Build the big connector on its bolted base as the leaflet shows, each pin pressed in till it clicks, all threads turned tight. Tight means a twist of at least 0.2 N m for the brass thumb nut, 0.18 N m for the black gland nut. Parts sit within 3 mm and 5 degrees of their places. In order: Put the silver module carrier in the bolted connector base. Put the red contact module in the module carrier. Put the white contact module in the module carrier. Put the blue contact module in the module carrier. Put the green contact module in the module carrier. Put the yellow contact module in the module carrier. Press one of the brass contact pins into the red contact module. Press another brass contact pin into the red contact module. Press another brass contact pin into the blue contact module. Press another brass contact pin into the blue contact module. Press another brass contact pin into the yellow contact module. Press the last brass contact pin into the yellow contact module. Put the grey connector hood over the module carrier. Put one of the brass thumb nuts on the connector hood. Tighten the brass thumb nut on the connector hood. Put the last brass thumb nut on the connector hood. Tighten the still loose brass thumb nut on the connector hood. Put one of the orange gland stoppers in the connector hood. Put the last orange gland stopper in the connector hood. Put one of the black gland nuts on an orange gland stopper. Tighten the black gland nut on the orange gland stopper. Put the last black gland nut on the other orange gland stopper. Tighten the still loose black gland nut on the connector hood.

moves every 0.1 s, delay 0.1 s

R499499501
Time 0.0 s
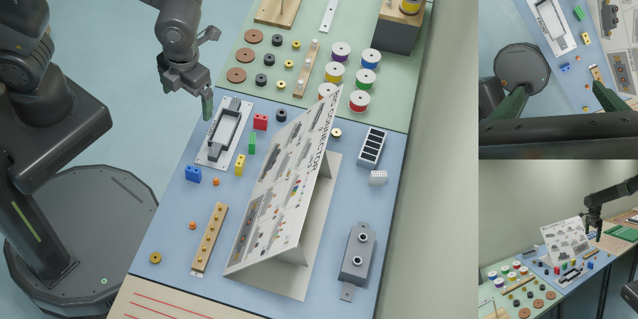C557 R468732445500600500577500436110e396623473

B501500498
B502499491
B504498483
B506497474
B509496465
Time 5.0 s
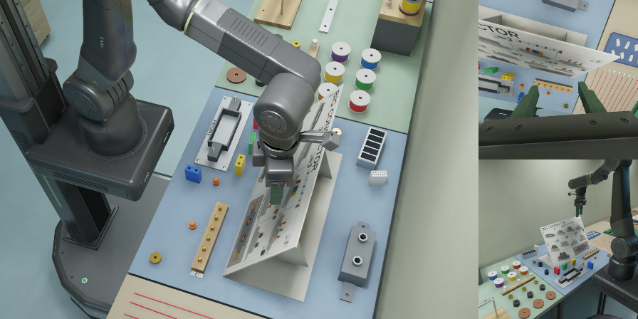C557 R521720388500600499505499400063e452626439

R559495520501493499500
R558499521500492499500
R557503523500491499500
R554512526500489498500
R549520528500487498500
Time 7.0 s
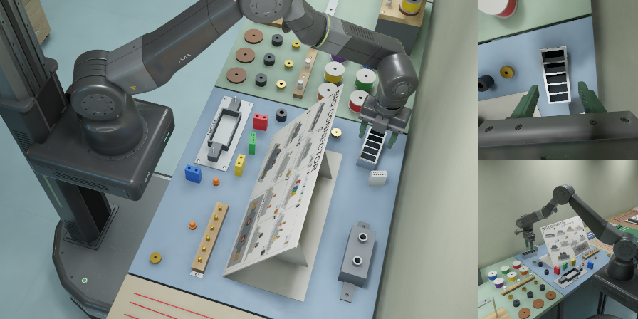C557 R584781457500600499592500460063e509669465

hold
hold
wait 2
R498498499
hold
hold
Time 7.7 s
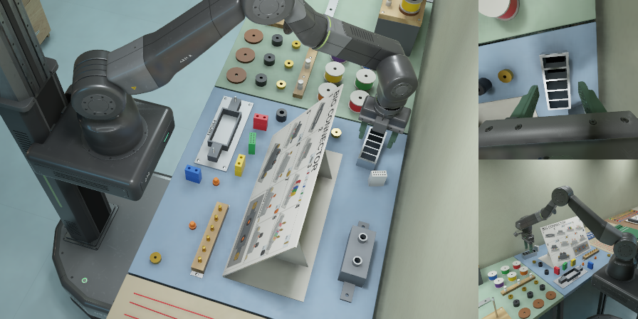C557 R584782457500600500592500461063e509669465

hold
R497506499
R496512499
R497515499
R499513499
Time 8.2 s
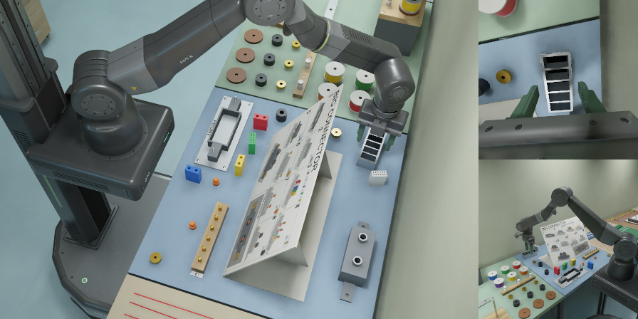C557 R583786457500600500592500461063e510671465

R499508499
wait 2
R499499500500500500460
R499499500500500500460
R499499500500500500460
hold
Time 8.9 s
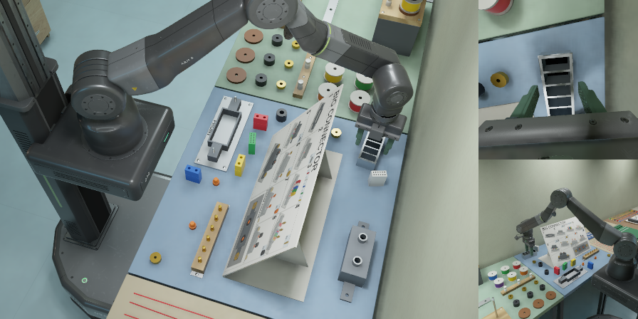C557 R583789457500600500592500461063e511673465

hold
R499499500500500500460
R499499499500500500490
R499499499500500500490
R499499499500500500490
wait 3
R499499500
hold
hold
R498483501
R496466502500499500500
R491450508498498500500
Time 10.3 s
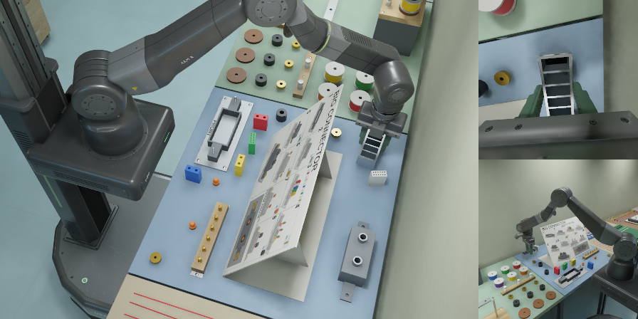C557 R583782458500600500592500461047e508669465

R483443515497497502500
R475444524496496502500
R468452531496496502500
R461463536497497501500
R455473539500498500500
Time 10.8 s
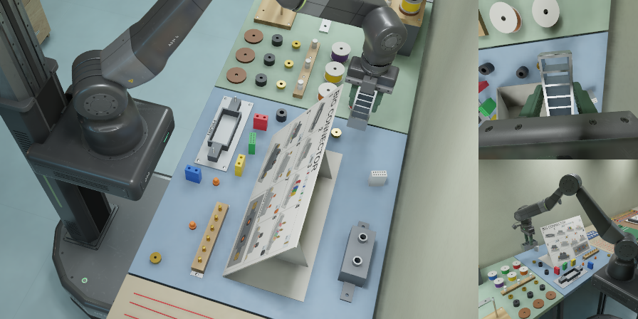C557 R569756471498600493594500467047e491650473

R448484537502499500500
R443491532504499499500
R439497522504499499500
R436499511504500499500
R434501501
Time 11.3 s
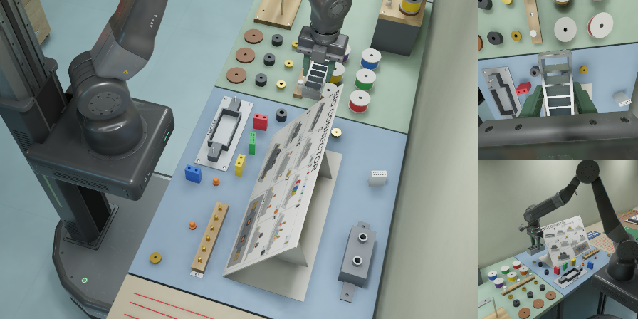C557 R538752486500600498595500468047e468634475

R434501493502500500500
R435501487
R436500483
R438501481500499500500
R442501480
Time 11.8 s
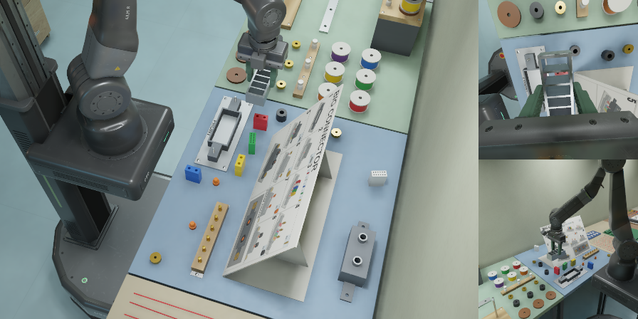C557 R504753479501600500595499469047e445624468

R453502483500499501500
R466503486
R479505491
R487507494
R494505497
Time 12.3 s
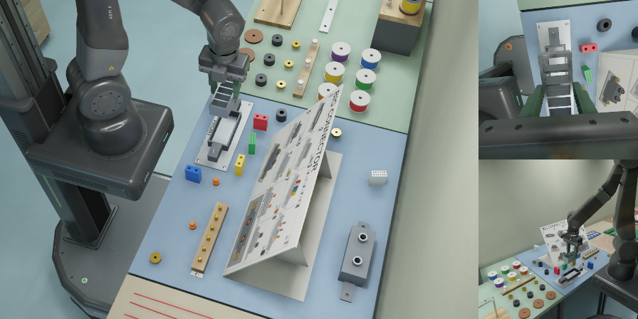C557 R487756472500600500595500470047e435621463

hold
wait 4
R501500500
hold
hold
R499499500
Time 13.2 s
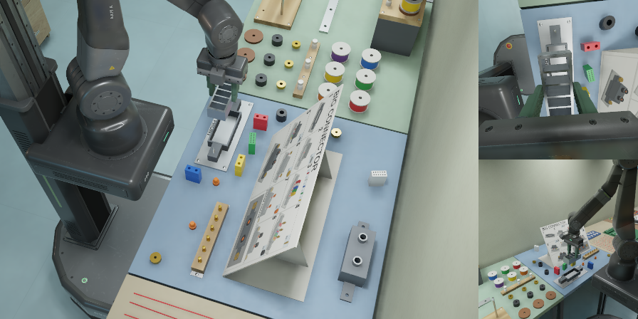C557 R487757472500600500595500470047e436622464

hold
R500501500
R500507500e500508500
R500515500e498516499
R499522499e500522500
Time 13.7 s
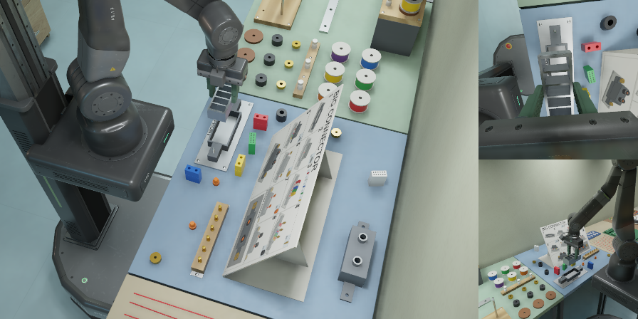C557 R487760472500600500595500470047e436625464

R500526499e505523503
R500524500e504522502
R500520500e499520500
R499519499e498520499
R499519499e498520499
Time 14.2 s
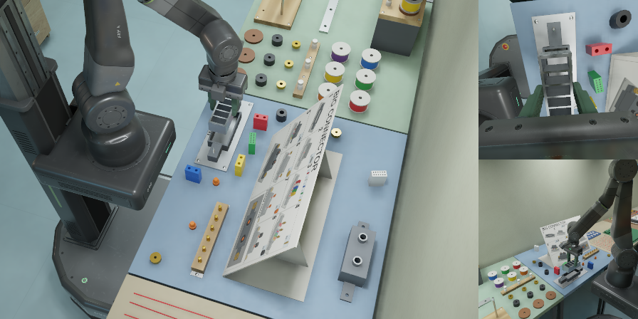C557 R487773472500600500595500470047e438637465

R500518500e498520499
R500514500e494519497
R500507500e493513497
hold
hold
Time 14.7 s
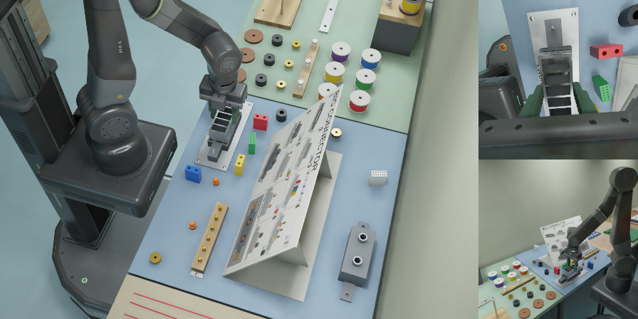C557 R487779472500600500595500470047e435644464

hold
R499500499
R499500499499500500500
R499500499497500497500
R499501500494499493500
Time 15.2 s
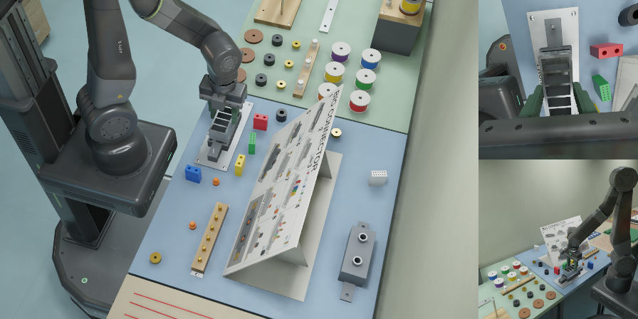C557 R487780472501600498595498470047e435644464

R499502501495499494500
R499504501
R500504500
R499502501
R499501501501500501500
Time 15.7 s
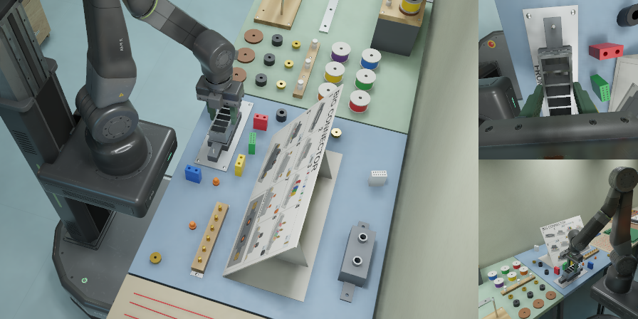C557 R487781472507600494595492471047e435644466

R499502499503500504500
R500503499505500505500
R500504499504500504500
R500504499502500503500
R500505499
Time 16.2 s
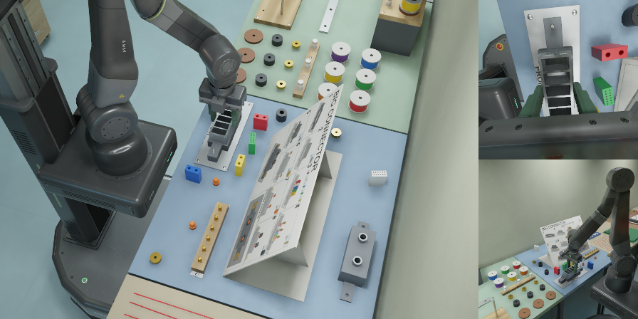C557 R487783472500600499595500470047e440645466

R500505499
R499505499
R500505500
R500505500
R500505500
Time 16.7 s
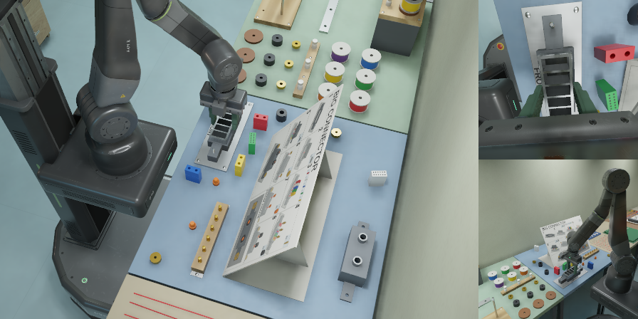C557 R487786472500600499595500470047e444646468

hold
hold
R499501499500500500510
hold
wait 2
R500499500
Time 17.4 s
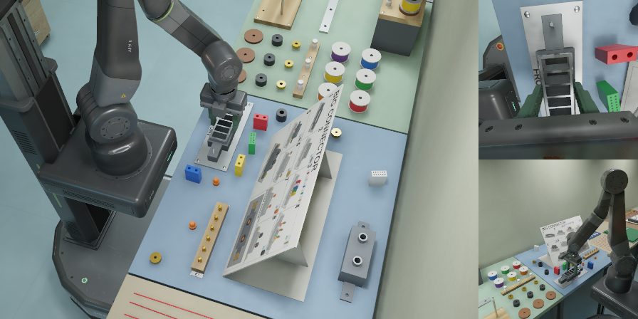C557 R487787472500600499595500470057e445647469

R501490500
R504478501
R518470503501498500500
R535468506500496500500
R545479509500496500500
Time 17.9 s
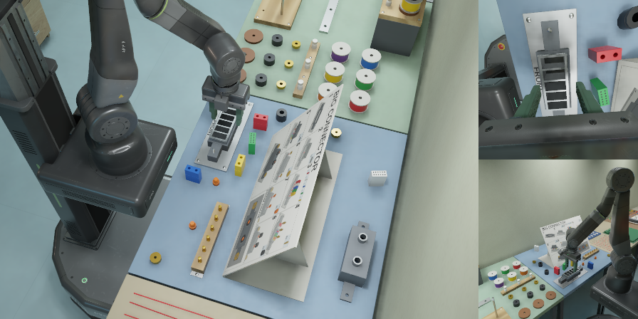C557 R492778473500600500596500472057e438645464

R547495510500496500495
R536508507500497500500
R522515504500498500500
R509512501
R502505500
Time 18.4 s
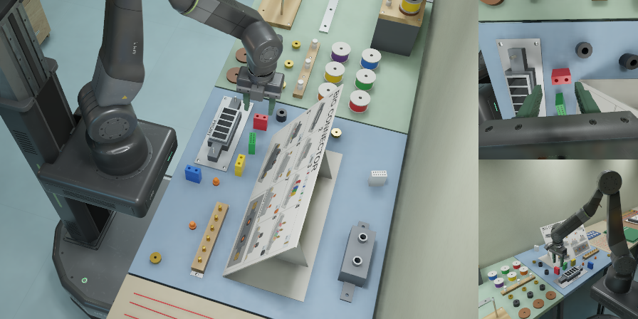C557 R511778477499600499597501478052e452649470

hold
hold
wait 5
R499499499
hold
hold
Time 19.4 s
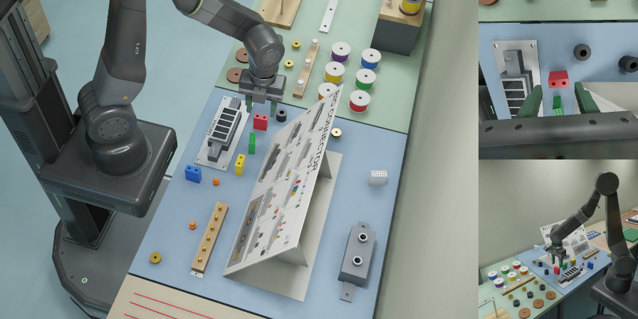C557 R511779477500600499597500478052e452649469

hold
R500507500
R500514499
R500516499
R499514500
R499508500
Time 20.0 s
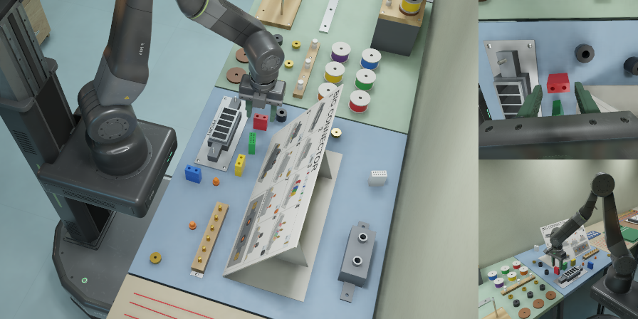C557 R511784477499600499597500477052e456651471

hold
hold
R500500499500500500460
R500500500500500500460
R499499500501500499460
hold
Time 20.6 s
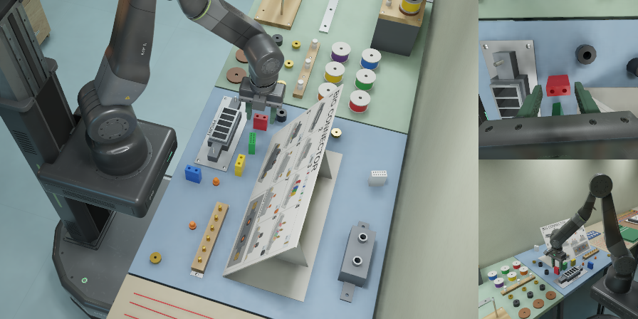C557 R511786477500600500597500478052e458651472

R499499499500500500460
R500500499500500501490
R500500500500500500490
R499500500500500500490
hold
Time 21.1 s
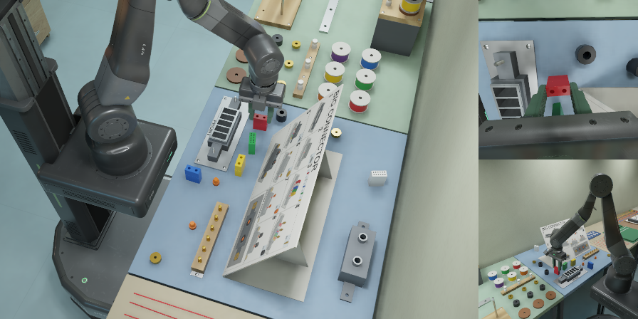C557 R511786477500600500597500478036e458651472

hold
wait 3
R494485501
R487469502500501500500
R473460506500503500500
R462462509500504500500
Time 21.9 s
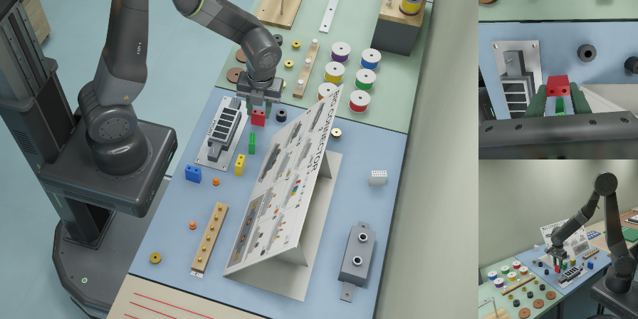C557 R507777478500600500597500476036e445647468

R460477510500504500500
R464495509500503500500
R477509506500502501500
R489514502500502501500
R497511500
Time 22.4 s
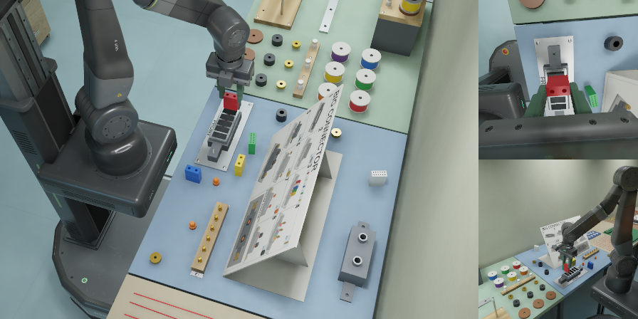C557 R490772482500600499596500471036e433644464

hold
hold
R500499500
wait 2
R500500500
R500502500
R501504500
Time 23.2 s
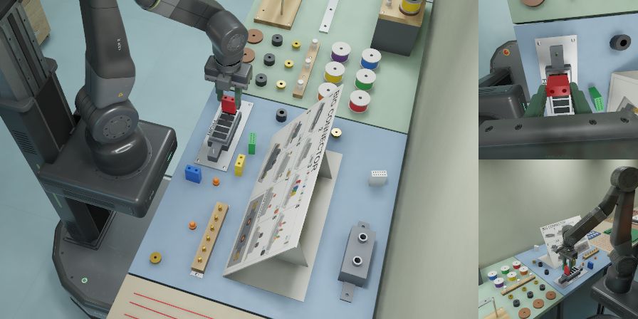C557 R490774482500600500595500470036e434644465

R500505499
R500505499
R499505500
R500506500
R500506499
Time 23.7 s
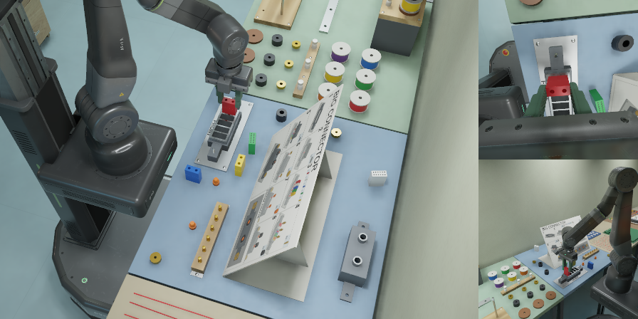C557 R490777482500600499595500470036e436645467

R500505499
R499505500
R499505500
R500505499
R500505499
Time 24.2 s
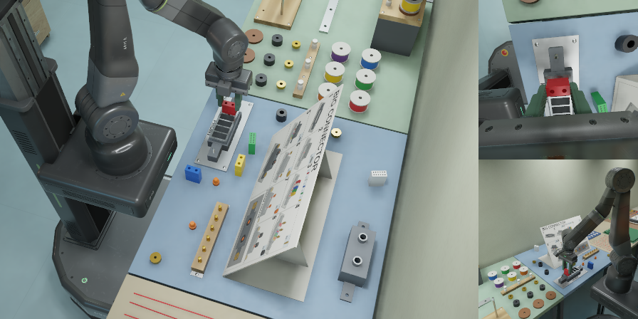C557 R490780482500600499595500470036e439645468

R500506500
R500506500
R500505500
R499505499
R499505499
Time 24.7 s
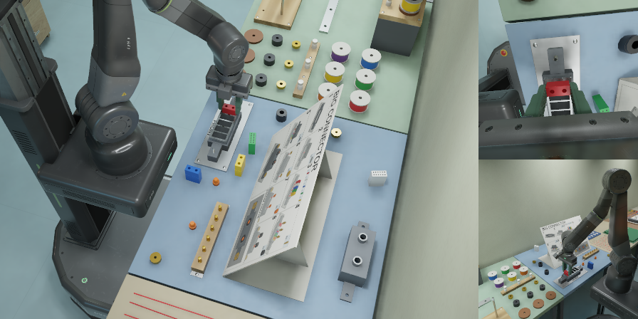C557 R490783482500600499595500470036e442646470

R500504499
R500502500500500500510
hold
hold
hold
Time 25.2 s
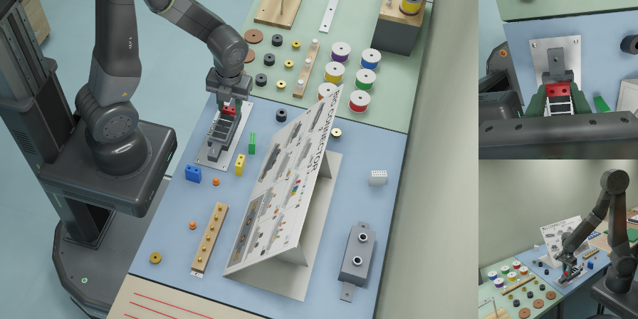C557 R490784482500600499595500470036e443647471

hold
hold
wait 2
R504489498
R511479497499499500500
R526475495497498501500
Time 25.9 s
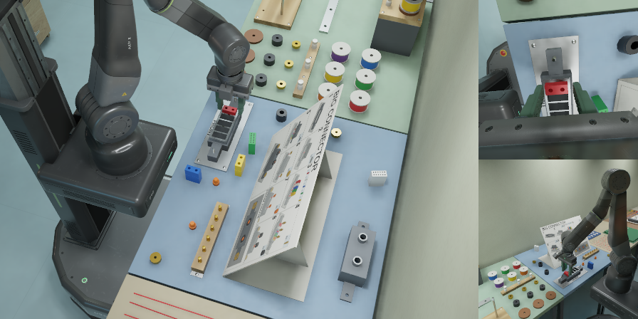C557 R492780482500600499596500471046e441646469

R543476493494497502506
R553477491493496502500
R555477490492496502500
R555478489492496502500
R556480489491496502500
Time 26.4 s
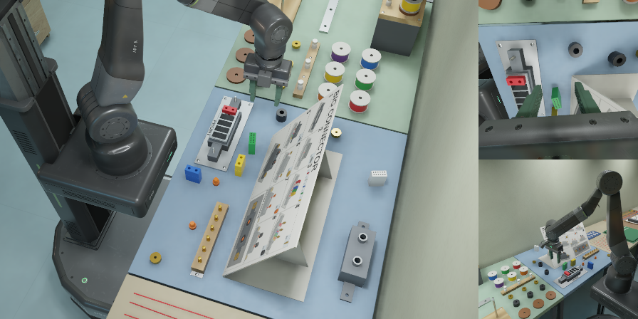C557 R519767478496599486597501477052e453649471

R556482489490496501500
R557483490489496501500
R557486487488495502500
R557491484488495502500
R555498478488495501500
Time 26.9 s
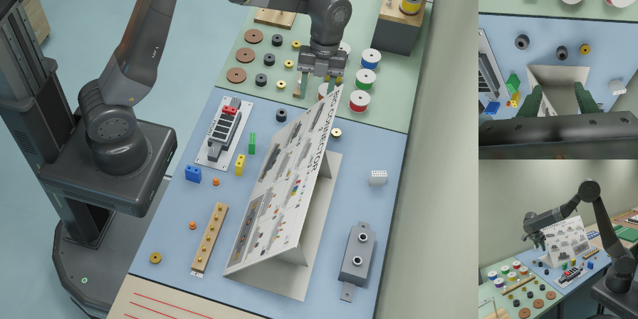C557 R550759471494594466599501485052e474661477

R552504471488495500500
R545511463490494500500
R538516456493494500500
R532520452495494500500
R528522452497494499500
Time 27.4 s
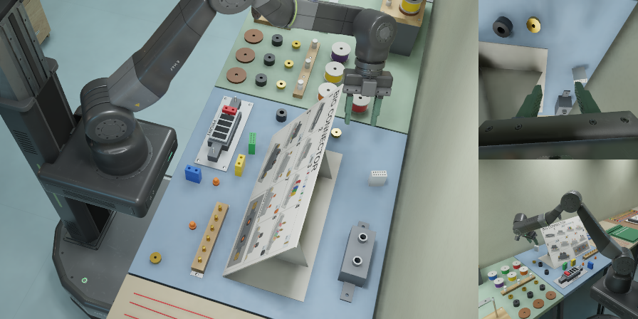C557 R575766452497587451600501495052e494675474

R522523455498495499500
R517521460499495499500
R512518470500496499500
R507514480
R503507490
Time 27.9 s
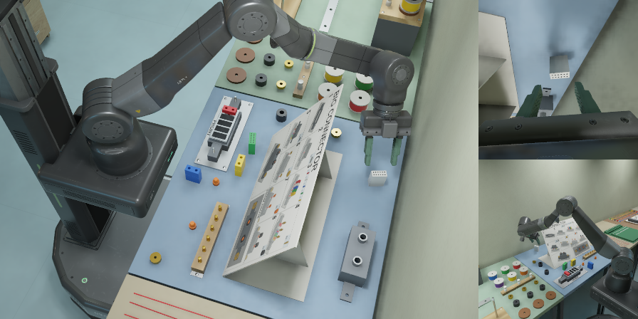C557 R584777433501587450600500502052e502683466

hold
R499499499500499500500
hold
hold
R499506500
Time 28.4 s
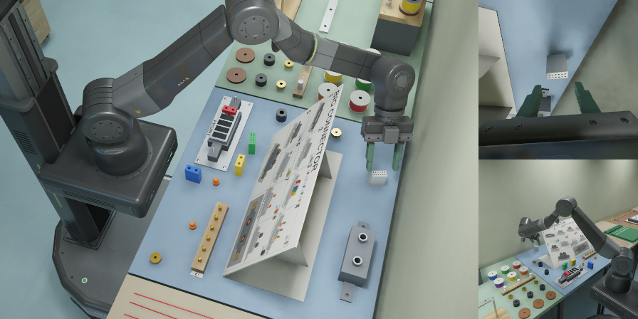C557 R584777432501587450600500503052e502684465

R499513500
R499516500
R498514500
R498508500
R499503500
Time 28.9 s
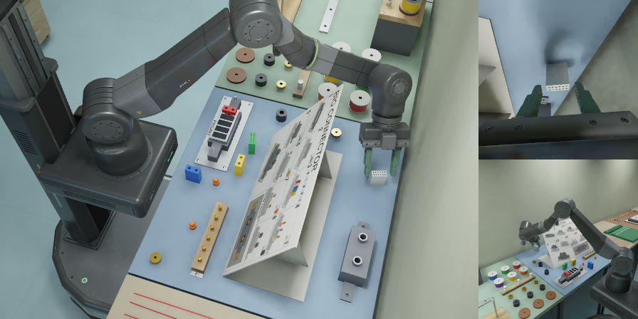C557 R584784432501587450600500503052e505686466

hold
R499499499500500500460
R499499499500500500460
R499499500500500500460
R499499500
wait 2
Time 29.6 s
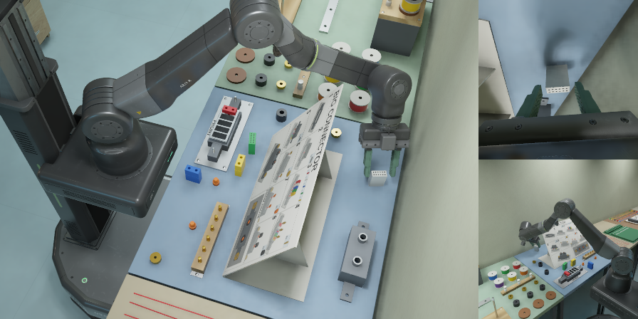C557 R584784433501586450600501503037e505687466

R499499499500500499463
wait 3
R499499500
hold
hold
R496489508
R493479519500501500500
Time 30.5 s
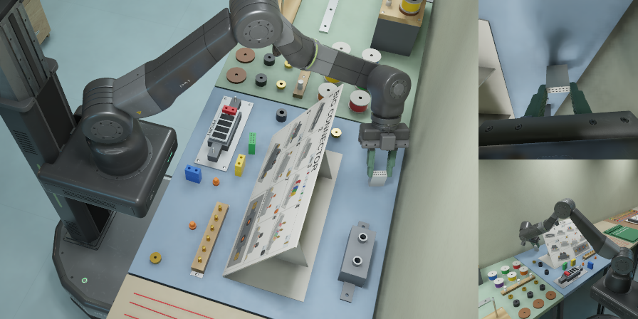C557 R584783434502586450600500503036e504685466

R487471532499503500500
R481469542498504500500
R475468546498505500500
R470470545499505501500
R465473542499505501500
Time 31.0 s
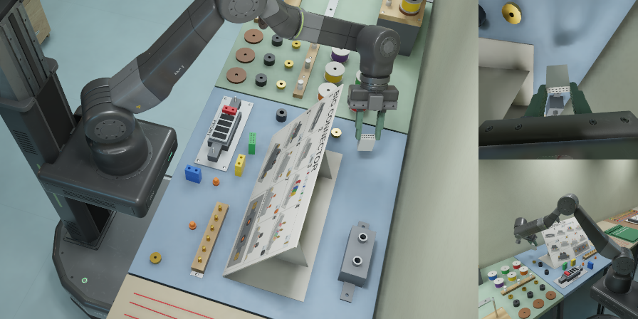C557 R573767455498585447600500496036e493675477

R459476539500505500500
R452479533500505500500
R446483527500505501500
R443488521501505501500
R440492516501505500500
